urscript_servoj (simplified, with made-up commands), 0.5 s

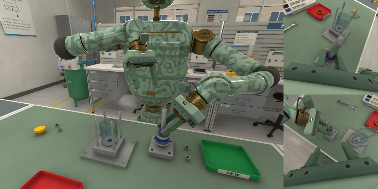R joints 90 21 -76 126 98 -108 92, 412 24 215, 36 34 -87, 70 -72 1, 70. L joints 58 51 -65 114 88 -52 1, 492 101 91, 30 -68 -67, -91 -41 1, 28. Torso joints 288. Base. Camera 858 111 351, -91 -21 -37, -24 97 2
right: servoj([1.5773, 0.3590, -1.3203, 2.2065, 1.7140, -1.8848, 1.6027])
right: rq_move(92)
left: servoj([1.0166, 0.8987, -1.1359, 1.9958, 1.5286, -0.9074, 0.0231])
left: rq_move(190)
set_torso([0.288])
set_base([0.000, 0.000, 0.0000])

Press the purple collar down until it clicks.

right: servoj([1.5755, 0.3592, -1.3208, 2.2068, 1.7121, -1.8841, 1.6022])
left: servoj([1.0175, 0.9011, -1.1336, 1.9983, 1.5314, -0.9058, 0.0229])
left: rq_move(254)
set_base([0.000, 0.000, 0.0004])
